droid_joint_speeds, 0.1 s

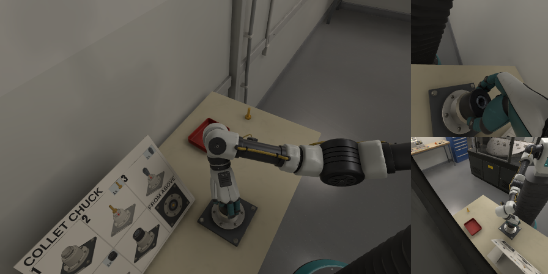R joints 52 14 49 46 -111 -100, 549 -268 98, 1 1 -100, -19 98 1, 54, tips 16 12 124, 24 81 125, 6 81 126, -10 42 56, -22 42 51. Torso joints 431. Base. Camera 606 73 815, 1 -65 -76, -100 3 -3

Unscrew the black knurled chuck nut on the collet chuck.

[-0.59, 0.17, 1.09, 0.38, 0.31, 1.31, 0.40, 0.002, -0.019, 0.001, 0.002, 0.028, 0.001, 0.000, 0.028, 0.002, 0.000, 0.000, 0.000, 0.000, 0.000, 0.000, 0.000, 0.000, 0.000, 0.00]
